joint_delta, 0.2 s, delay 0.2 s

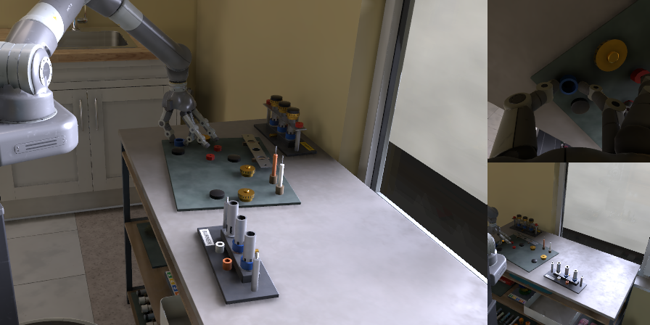R joints -50 63 -40 86 32 56 40, 631 233 35, 2 -4 -100, 48 -88 4, 33, tips 0 -30 176, 30 125 157, 0 27 178, -30 121 161. Torso joints 816. Base. Camera -284 -1272 759, 57 71 -42, 80 -60 6

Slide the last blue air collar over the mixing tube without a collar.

R497480494516490506495482t500509497i500489508m500486495r500491507 B500500500
